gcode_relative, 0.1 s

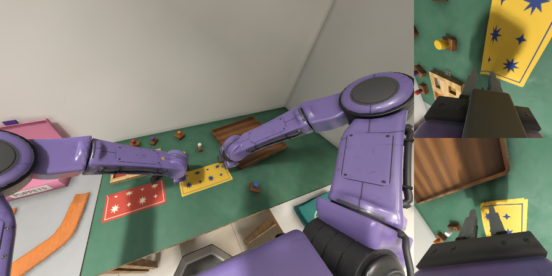R 477 -229 41, 37 0 -93, -93 0 -37, 28. L 478 -8 39, 36 0 -93, -93 1 -36, 28. Base. Camera 128 -26 618, 66 -22 -72, -32 -95 0

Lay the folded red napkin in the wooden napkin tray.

T1 G91 G1 X0.9 Y16.8 Z8.4 A0.0 B1.3 C0.0 S27.9
T2 G91 G1 X0.7 Y16.9 Z8.5 A0.2 B1.2 C0.0 S27.9
